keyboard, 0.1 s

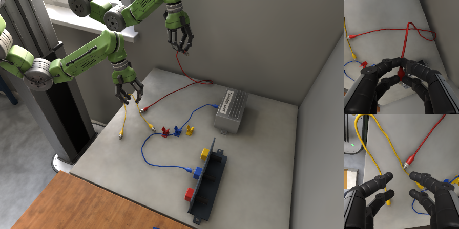R -161 685 727, 22 96 -18, 97 -24 -7, 29, tips 19 -23 147, 18 22 147, -18 22 147, -18 -22 147. L 48 523 867, 20 96 -17, 83 -8 55, 0, tips 18 3 146, 18 -6 146, -18 -10 145, -18 8 145. Base. Camera 773, 1 73 68, 100 -1 0

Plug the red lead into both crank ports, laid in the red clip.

R> d8 f1 w6 e3 l1 L> d11 r16 w12 k1 q5 l1
